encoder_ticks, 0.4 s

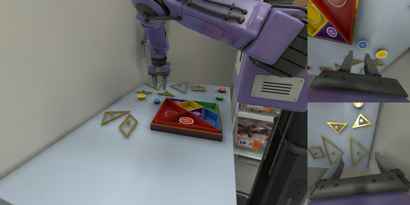R joints 128 42 48 83 90 97 -107, 570 -291 201, 0 0 -100, 96 27 0, 94. L joints 113 10 62 97 -51 -59 9, 445 -79 91, 3 -26 -96, 99 12 0, 36. Torso joints 727. Base. Camera 192 675 355, 32 -86 -40, -93 -36 1
3507,2523,2591,2987,3072,3149,831,94,3333,2161,2756,3156,1468,1380,2148,36,727,0,0,2048

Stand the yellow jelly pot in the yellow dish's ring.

3508,2523,2592,2987,3072,3150,830,94,3216,1930,2731,2674,1647,1089,2058,57,726,0,0,2048
